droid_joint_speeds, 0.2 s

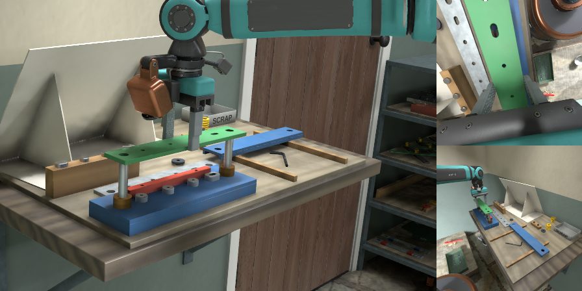R joints -57 -3 100 0 83 -58, 371 474 139, 0 0 -100, -91 -41 0, 56. Base. Camera -734 896 493, 87 -39 -29, -39 -92 7

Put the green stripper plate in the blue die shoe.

[0.00, 0.00, 0.02, 0.00, -0.02, 0.00, 0.58, 0.000, 0.000, 0.00]
